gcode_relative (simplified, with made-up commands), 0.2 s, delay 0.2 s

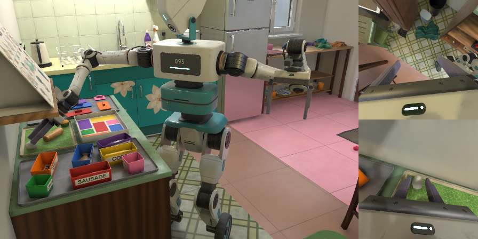R 558 -574 52, 68 -40 -62, -50 -86 0, 49. L 226 499 220, 26 0 -97, 0 -100 0, 128. Base. Camera 1418 600 675, -83 -40 -39, -42 91 -2

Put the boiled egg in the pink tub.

T1 G91 G1 X0.0 Y0.0 Z0.0 A0.0 B0.0 C0.0 S45.1
